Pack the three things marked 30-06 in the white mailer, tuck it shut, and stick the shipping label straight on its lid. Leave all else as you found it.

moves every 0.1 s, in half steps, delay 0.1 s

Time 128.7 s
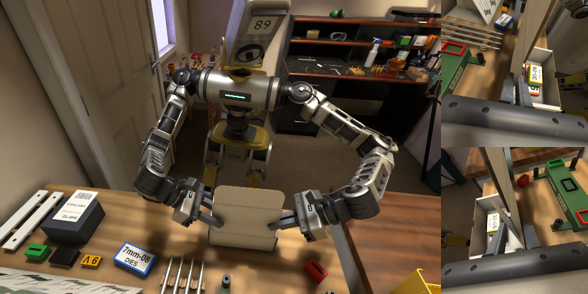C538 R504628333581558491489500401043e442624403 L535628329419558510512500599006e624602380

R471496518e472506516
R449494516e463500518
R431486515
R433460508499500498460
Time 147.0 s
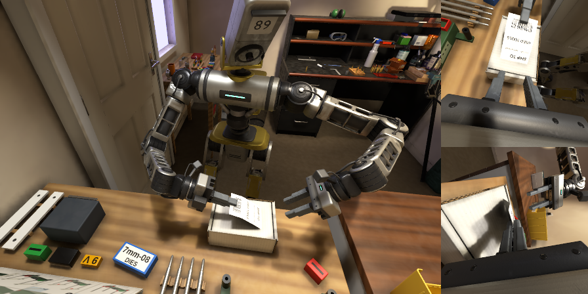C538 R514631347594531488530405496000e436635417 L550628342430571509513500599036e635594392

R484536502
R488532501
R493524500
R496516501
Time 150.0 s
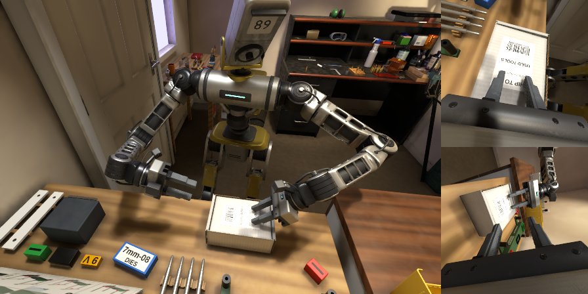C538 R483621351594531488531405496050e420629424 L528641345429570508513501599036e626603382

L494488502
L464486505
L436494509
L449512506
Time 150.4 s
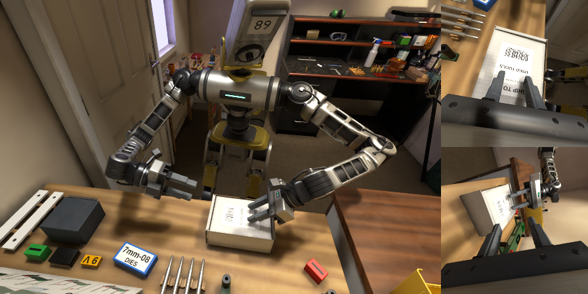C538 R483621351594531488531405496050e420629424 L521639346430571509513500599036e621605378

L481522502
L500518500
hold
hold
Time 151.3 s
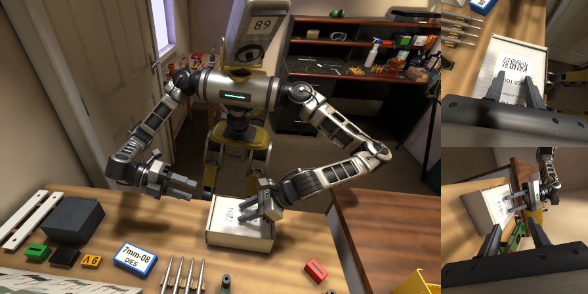C538 R483621351594531488531405496050e420629424 L517639346430571509513500599036e619606376

R500500500 L449514506
L481522502
L500518500
hold
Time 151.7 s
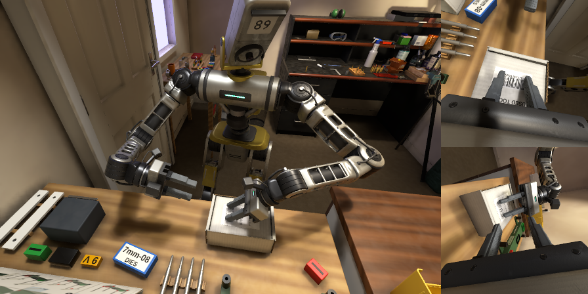C538 R483621351594531488531405496050e420629424 L509641347429570509513501599036e612609372

hold
L503510500
L503500500
L503484500
L506468501
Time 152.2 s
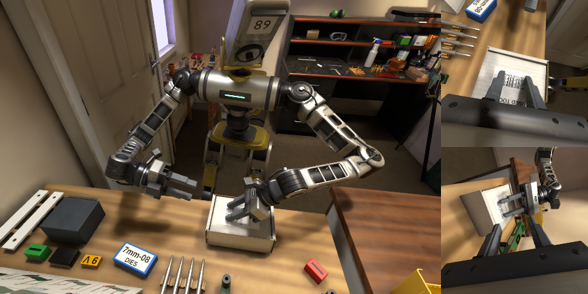C538 R483621351594531488531405496050e420629424 L509640347430571509513500599036e613608372

L513456500500500500514
L538454501
L568452500
L587456501
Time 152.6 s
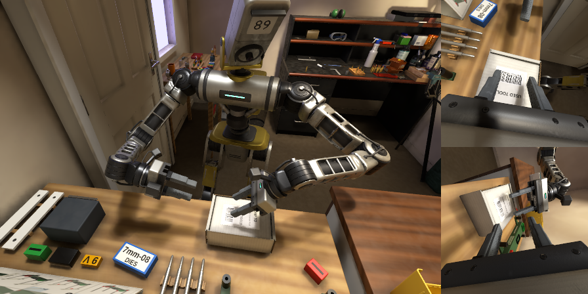C538 R483621351594531488530405496050e420629424 L514632347430571509513500599050e615605373

L592462502
L595466503
L591466501
L574472501
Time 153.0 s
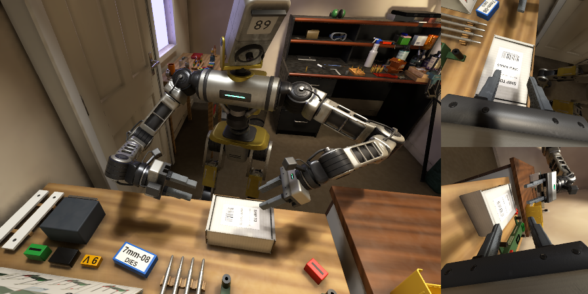C538 R483621351594531488530405496050e420629424 L537622348430571509513500599050e632595386

L553480500500500500500
L528492501
hold
L500500500
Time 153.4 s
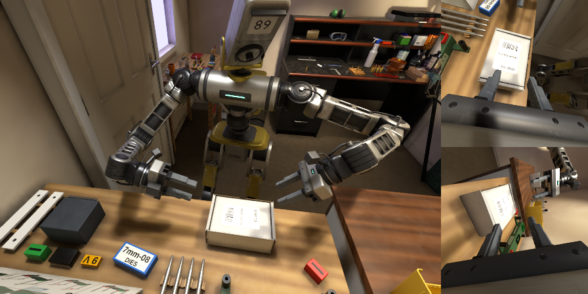C538 R483621351594531488531405496050e420629424 L544620348430571509513500599050e635592391

hold
hold
hold
hold
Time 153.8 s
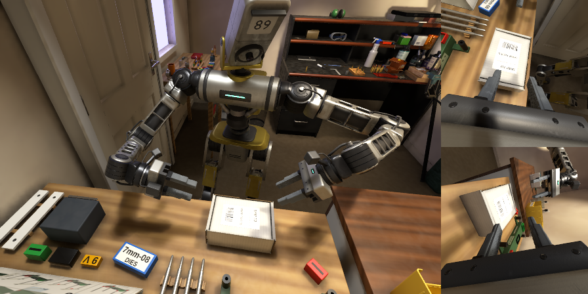C538 R483621351594531488531405496050e420629424 L544620348430571509513500599050e635592391

hold
hold
hold
hold
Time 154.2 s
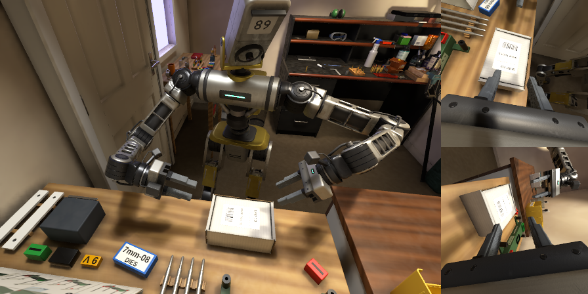C538 R483621351594531488531405496050e420629424 L544620348430571509513500599050e635592391

done
